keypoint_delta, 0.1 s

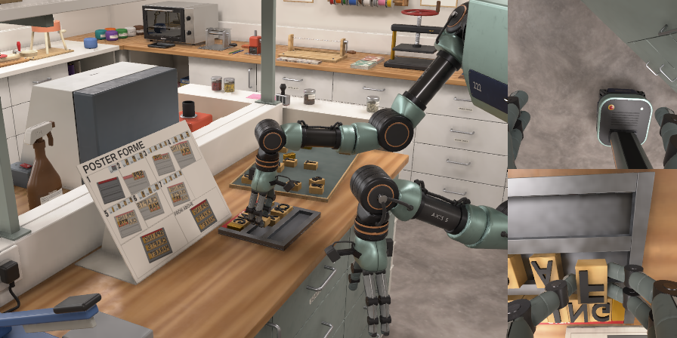R 20 713 1500, -9 99 7, -47 2 -88, 25, tips 0 -22 145, 12 21 146, -12 20 147. L 209 654 997, 0 100 0, -16 0 99, 126, tips 0 75 145, 12 -74 147, -12 -74 147. Base. Camera 760, 0 36 93, 100 0 0

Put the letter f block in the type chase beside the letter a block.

R501512501493501486507500512t500510497i500493498m500491497 L500500500 B500500500
